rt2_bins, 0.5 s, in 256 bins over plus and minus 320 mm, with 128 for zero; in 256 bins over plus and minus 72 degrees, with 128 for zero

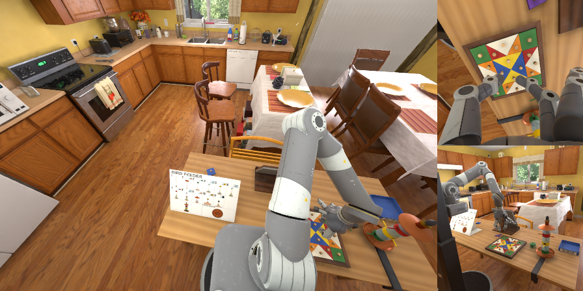R 264 -345 174, 6 -2 -100, 92 -40 6, 23, tips 0 -25 176, 30 120 161, 0 22 178, -30 125 157. Base. Camera 18 165 1003, 66 7 -75, 11 -99 0

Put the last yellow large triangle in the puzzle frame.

1 128 128 128 128 128 128 216 128 128 128 128 128 128 128 128 128 128 128 128 128 128 128
